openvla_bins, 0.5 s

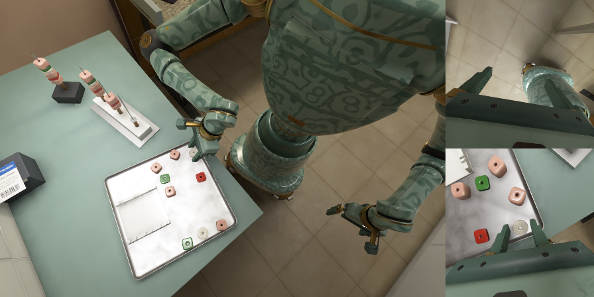R -95 11 692, -45 48 75, -30 -88 38, 42. L 423 253 719, -5 41 91, -84 -51 19, 110. Base. Camera 1413, 5 -41 -91

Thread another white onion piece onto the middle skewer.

128 128 129 128 128 128 78 128 128 128 128 128 128 255 128 128 128
